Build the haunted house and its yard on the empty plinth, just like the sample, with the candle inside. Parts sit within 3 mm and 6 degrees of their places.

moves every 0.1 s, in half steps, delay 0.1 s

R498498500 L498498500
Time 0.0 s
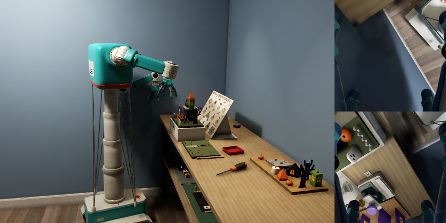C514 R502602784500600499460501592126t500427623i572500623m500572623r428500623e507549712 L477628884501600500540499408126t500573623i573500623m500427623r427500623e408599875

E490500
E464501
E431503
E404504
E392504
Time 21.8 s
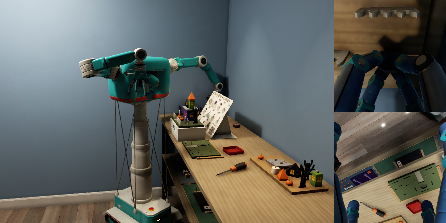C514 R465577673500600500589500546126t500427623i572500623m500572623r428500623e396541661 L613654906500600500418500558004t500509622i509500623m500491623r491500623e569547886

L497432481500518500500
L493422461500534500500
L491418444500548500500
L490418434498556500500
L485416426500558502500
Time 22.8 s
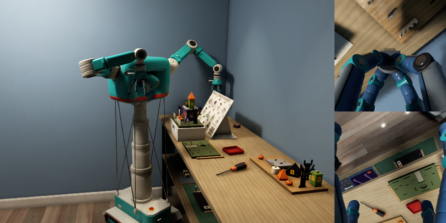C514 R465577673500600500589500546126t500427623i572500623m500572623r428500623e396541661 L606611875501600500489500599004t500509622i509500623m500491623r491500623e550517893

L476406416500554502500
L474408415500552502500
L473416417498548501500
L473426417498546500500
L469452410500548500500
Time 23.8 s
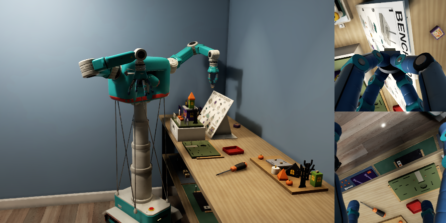C514 R465577673500600500589500546126t500427623i572500623m500572623r428500623e396541661 L588583823500600501578499563004t500509622i509500623m500491623r491500623e556520890

L453502381498554500500e590564419
L451504381500552502500e585556400
L451504381500552502500e574548385
L449504380500550500500
L449506382500550500500
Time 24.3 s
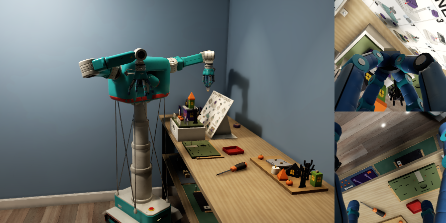C514 R465577673500600500589500546126t500427623i572500623m500572623r428500623e396541661 L575584790500600500599500517004t500509622i509500623m500491623r491500623e579536866

L449506384498548500500
L447506384498546500500
L445506383500546500500
L446512386500544502500
L448522388500544502500e479518379
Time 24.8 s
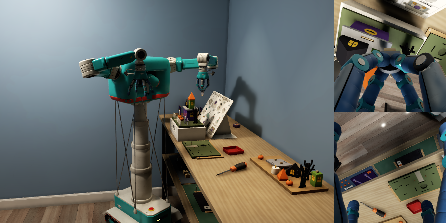C514 R465577673500600500589500546126t500427623i572500623m500572623r428500623e396541661 L561586758500600501596500473004t500509622i509500623m500491623r491500623e587545828

L451536397498540500500e472518396
L455542408498534500500
L464538429498526500500
L477524451498518500500
L489512479498510500500
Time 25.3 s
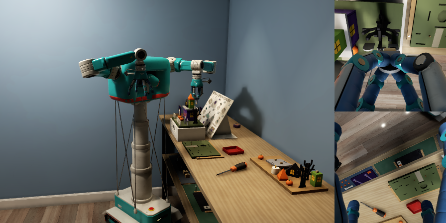C514 R465577673500600500589500546126t500427623i572500623m500572623r428500623e396541661 L550596733500600501583500444004t500509622i509500623m500491623r491500623e579550801

L495502495
hold
hold
B500500499
B498500492
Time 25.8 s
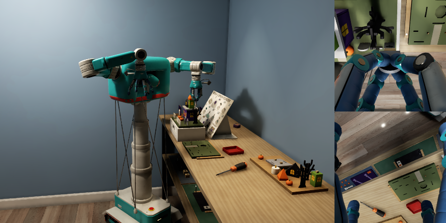C514 R465577673500600500589500546126t500427623i572500623m500572623r428500623e396541661 L549597731500600500581500442004t500509622i509500623m500491623r491500623e578551798

B495500479
B492500462
R493496505 L493494503 B489499448
B486498438
R498498500 B484496428
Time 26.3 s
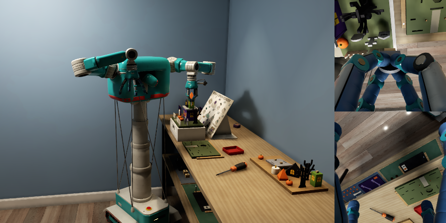C514 R450577677500600500593500536126t500427623i572500623m500572623r428500623e383541670 L540596726500600500574499433004t500509622i509500623m500491623r491500623e576551790

B484495420
L498498500 B485493416
L498498498 B485491418
B486489425
B487487435
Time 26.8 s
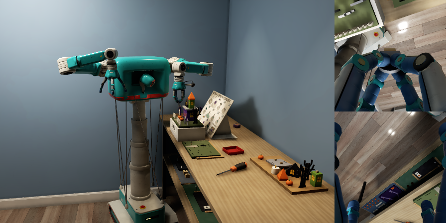C514 R420577687500600500599500514126t500427623i572500623m500572623r428500623e353541697 L519597714500600500557500418004t500509622i509500623m500491623r491500623e569551769

B489485450
B492483467
R502498498 B499482480
L502500500t500492496i486501492r513501493 B510481486
Li486501492r513501493 B524480493
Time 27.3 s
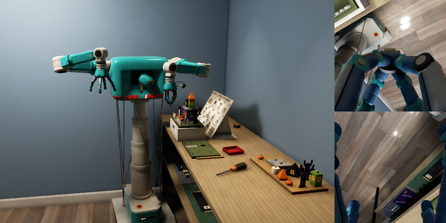C514 R404576695500600500600500498126t500427623i572500623m500572623r428500623e338541715 L505596706500600499544499410004t500509622i509500623m500491623r491500623e563551753

R502502493 L503500495i486501492r513501493 B536481496
Li486501491r513501492 B546481490
Li486501491r513501492 B554481484
Li486501491r513501492 B556481483
Li486501492r513501493 B556481484
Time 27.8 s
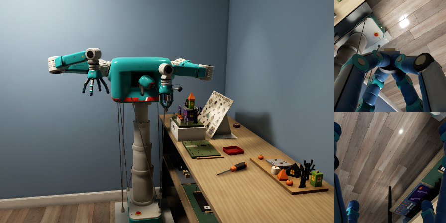C514 R397577676500600500599500487126t500427623i572500623m500572623r428500623e334541706 L500596676500600499534499406004t500509622i509500622m500491623r491500623e562551718

Li486501492r513501493 B550480489
Li486501492r513501493 B542480496
Li486501492r513501493 B530479504
R500494509 Li486502492r513502492 B516479513
Li486502492r513502492 B506478524
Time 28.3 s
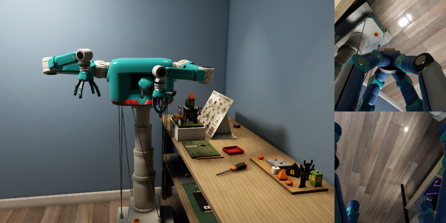C514 R391577659500600500597500477126t500427623i572500623m500572623r428500623e331541696 L493597648500600500524500403004t500509622i509500623m500491623r491500623e558551681

L504496507i486502492r513502492 B502479528
Li486502492r513502493 B503480526
Li486502492r513502493 B504481535
Li486502492r513502493 B505482551
R504496500 L505498502i486502492r513502492 B506483560
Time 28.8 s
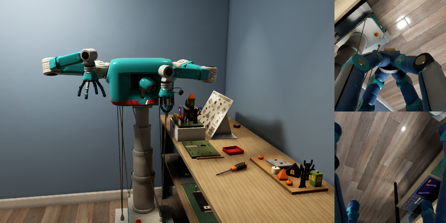C514 R401577651500600500599500488126t500427623i572500623m500572623r428500623e336541683 L503597652500600500535500406004t500509622i509500623m500491623r491500623e564551689

Li486502492r513502492 B507485567
R501500498 Li486502492r513502492 B508487577
L500498500500498500500t500491495i486502492r513502493 B508489583
Li486502492r513502493 B508491586
R502496502 Li486502492r513502493 B507494584
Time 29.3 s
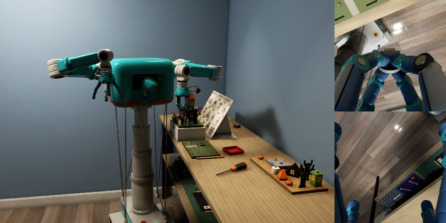C514 R428577637500600500599500512126t500427623i572500623m500572623r428500623e356541653 L527597663500600500557500418004t500509622i509500623m500491623r491500623e575551712

Li486502492r513502492 B507496580
Li486502492r513502492 B507499574
Li486502492r513502492 B507502566
Li486502492r513502493 B506504557
Li486502492r513502493 B506506547
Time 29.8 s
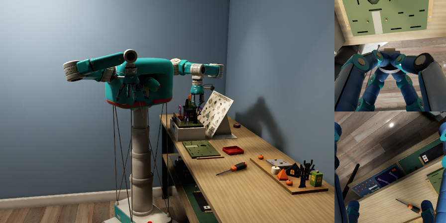C514 R460577629500600500592500538126t500427623i572500623m500572623r428500623e387541624 L548597680500600500577500436004t500509622i509500623m500491623r491500623e582552742

R498498502 Li486502492r513502493 B505508534
R498498500 Li486502492r513502492 B503510521
Li486502492r513502492 B502511509
R491496504 L494494500500502500500i486502492r513502492
R493496504 Li486502492r513502493
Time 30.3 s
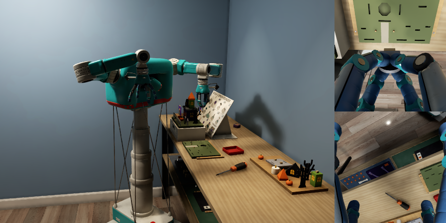C514 R471577627500600500588500547126t500427623i572500623m500572623r428500623e403541614 L555597687500600500583500444004t500509622i509500623m500491623r491500623e582552754

Li486502492r513502493
Li486502492r513502493
Li486502492r513502492
Li486502492r513502492
Li486502492r513502492
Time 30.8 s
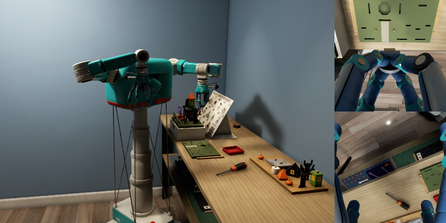C514 R471577627500600500588500547126t500427623i572500623m500572623r428500623e402541615 L554597687500600500582500443004t500509622i509500623m500491623r491500623e582551754

Li486502492r513502493
L499498502i486502492r513502493
Li486502492r513502493 B500500500
L497516495i486502492r513502492
L493540486i486502492r513502492
L492574475i486502492r513502492
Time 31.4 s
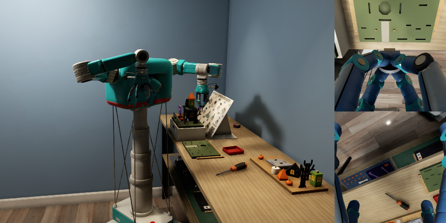C514 R470577628500600500588500547126t500427623i572500623m500572623r428500623e402541615 L554598687500600500582500443004t500509622i509500623m500491623r491500623e581552754

L493602465i486502492m501513492r513502493
L489616462500502500500i486502492m501513492r513502493
L486620459i486502492m501513492r513502493
L488620460i486502492r513502492
L489614462i486502492r513502492
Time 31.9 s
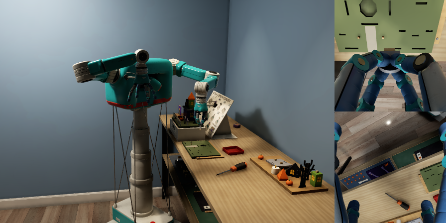C514 R471577628500600500588500547126t500427623i572500623m500572623r428500623e402541615 L551626677500600501582501442004t500509622i509500623m500491623r491500623e574567746

L493590473i486502492m501513492r513502492
L495556486i486502492m501513492r513502493
L497530495i486502492m501513492r513502493
L498516499i486502492r513502493
L498508501i486502492r513502493
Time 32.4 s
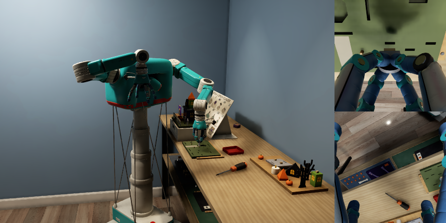C514 R471577627500600500588500547126t500427623i572500623m500572623r428500623e402541615 L550647670500600500582500442004t500509622i509500623m500491623r491500623e565578740

Li486502491m501513492r513502492
L498498499i486502491m501513492r513502492
Li486502492r513502493
Li486502492r513502493
L499496502i486502492r513502493
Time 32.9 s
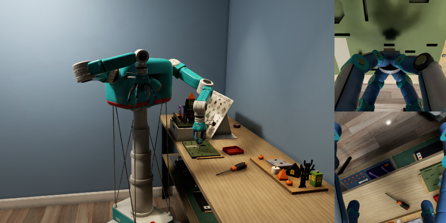C514 R471577627500600500588500547126t500427623i572500623m500572623r428500623e402541615 L550649670500600500582500442004t500509622i509500622m500491622r491500623e565579739

Li486502492r513502493
L499500502498502499500i486502492r513502493
L499502504i486502492r513502493
L499504504496500501500i486502492r513503492
L499504504i486502492r513503492
L499506504496500501500i486503492m501513493r513503492
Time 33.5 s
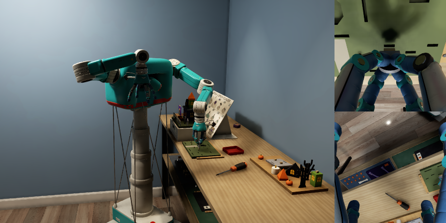C514 R471577627500600500588500547126t500427623i572500623m500572623r428500623e402541615 L550650670500600498581499442004t500509622i509500623m500491622r491500623e565579741

L499506502i486503492m501513493r513503493
L499508502i486503492m501513493r513503493
L498508501i486503492r513503493
L498508501i486503492m501513492r513503492
L500508500i486503492m501513492r513503492
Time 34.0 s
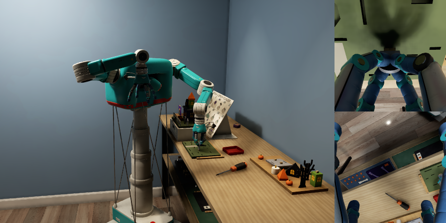C514 R471577627500600500588500547126t500427623i572500623m500572623r428500623e402541615 L550652671499600496581499442004t500509622i509500623m500491623r491500623e565581742

L500508500i486503492m501513492r513503492
L498506501i486503492r513503493
Li486503492m501513493r513503493
L499500502i486503492m501513493r513503493
Li486503492m501513493r513503493
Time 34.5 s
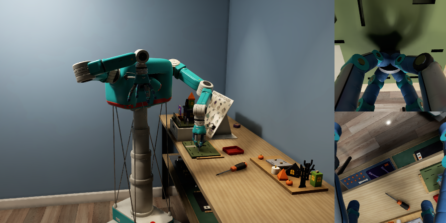C514 R471577627500600500588500547126t500427623i572500623m500572623r428500623e402541615 L550654671499600496581499442004t500509622i509500623m500491623r491500623e565582741

Li486503492m501513492r513503492
Li487502493m501512493r512502493
Lt500496498i494501497m500506497r506501497
Lt500501500i501500500m500499500r499500500
Lt500502500i502500500m500498500r498500500
Lt500503500i503500500m500497500r497500500
Lt500504500i504500500m500496500r496500500
Lt500506500i506500500m500494500r494500500
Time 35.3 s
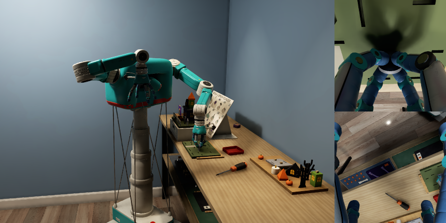C514 R471577627500600500588500547126t500427623i572500623m500572623r428500623e402541615 L550655671499600496581499442010t500512623i511500623m500488623r489500623e565582741

hold
Lt500503500
hold
Lt500502500i503500500m500497500r497500500
L499482502t500503500i503500500r497500500
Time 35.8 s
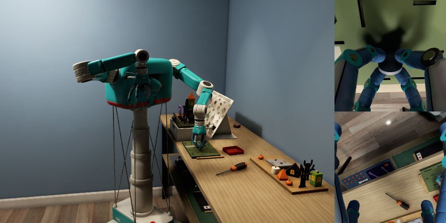C514 R471577627500600500588500547126t500427623i572500623m500572623r428500623e402541615 L550655671499600496581499442020t500517623i517500623m500483623r483500623e565582741

L499462502500498500500e515476500
L509444513500490500500
L524434527500480500500
L540430546501466498500
L552430559502452501500
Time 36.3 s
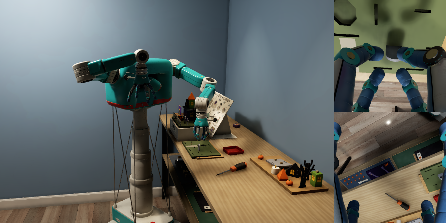C514 R471577627500600500588500547126t500427623i572500623m500572623r428500623e402541615 L554642675500600496587498451026t500520623i519500623m500481623r481500623e570576745

L559430567502446501500
L560432570502446501500
L560432570502446501500
L560430570502446501500
L560430570502446501500
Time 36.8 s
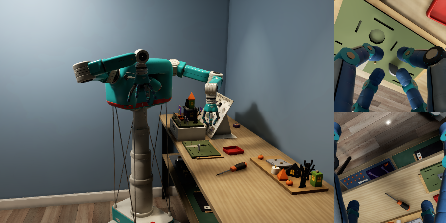C514 R471577627500600500588500547126t500427623i572500623m500572623r428500623e402541615 L570624693501600498600499499026t500520623i520500623m500481623r481500623e584568763

L561432568502446501500
L561432568502446501500
L561432568500446500500
L561432568500446500500e510456565
L562430570502446501500e505456566
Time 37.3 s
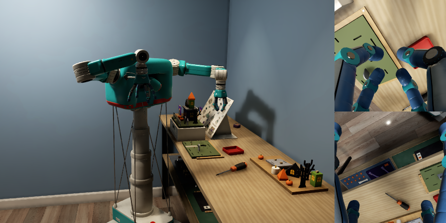C514 R471577627500600500588500547126t500427623i572500623m500572623r428500623e402541615 L587606711501600499587500549026t500520623i520500623m500481623r481500623e590558783

Re500500500 L559432567502448501500e501458558
L556440562500450500500
L544452551500460500500
L531468537501472502500
L518482519500484500500
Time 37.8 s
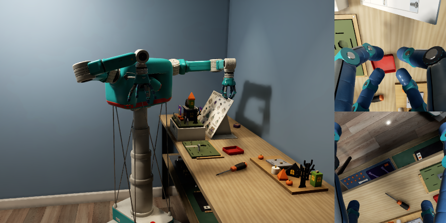C514 R471577628500600500588500547126t500427623i572500623m500572623r428500623e402541615 L602591727500600500558500581026t500520623i520500623m500481623r481500623e590548798

hold
L499498502
hold
hold
B499500495
B497500485
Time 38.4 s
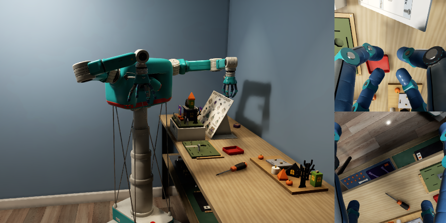C514 R471577627500600500588500547126t500427623i572500623m500572623r428500623e402541615 L603590729501600500555500584026t500520623i520500623m500481623r481500623e590546800

B493500470
R493496502 L496494501 B490499456
L496494501500500500500 B488498446
B487497436
L501500496 B485496426
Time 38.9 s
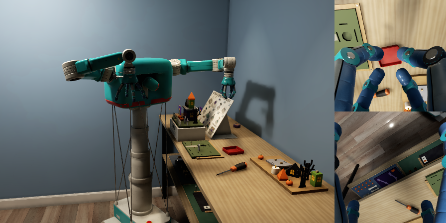C514 R452577631500600500594500535126t500427623i572500623m500572623r428500623e385541625 L597590714500600500565500576026t500520623i520500623m500481623r481500623e593546788

R498498500 B484494419
B484492415
B485490412
B485489415
R500500498 B486487424
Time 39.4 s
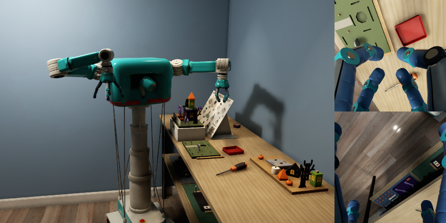C514 R421577643500600500599500512126t500427623i572500623m500572623r428500623e356541653 L582590688500600500581500558026t500520623i520500623m500481623r480500623e596547762

L500498502 B488485435
B490483451
B492481469
R504498499 L502498501 B494480485
R502496501 L502498506 B493479505
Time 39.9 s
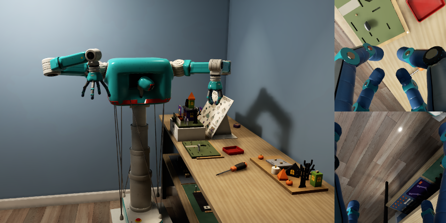C514 R405577652500600500600500496126t500427623i572500623m500572623r428500623e339541675 L570590672500600500589500545026t500520623i520500623m500481623r480500623e595547741

L502496508 B490478524
R501496506 B487480534
L501496506 B485482537
B483484542
R502498498 B483486549
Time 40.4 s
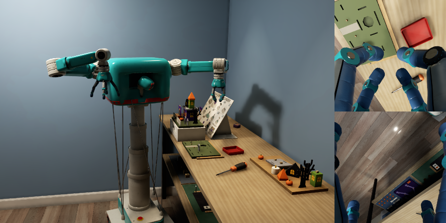C514 R420577650500600500599500513126t500427623i572500623m500572623r428500623e350541664 L580590699500600500581500559026t500520623i520500623m500481623r480500623e593546766

B482488551
R500498500 B483491551
B484493548
B486495546
B489497538
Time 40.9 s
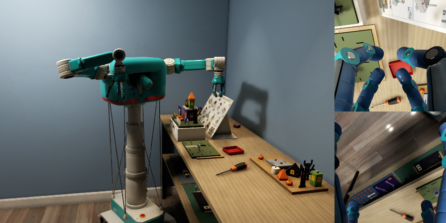C514 R441577653500600500594500535126t500427623i572500623m500572623r428500623e369541650 L586590736500600500566500576026t500520623i520500623m500481623r480500623e583546805

B493499527
B496500517
R498498500 L500498498
hold
hold
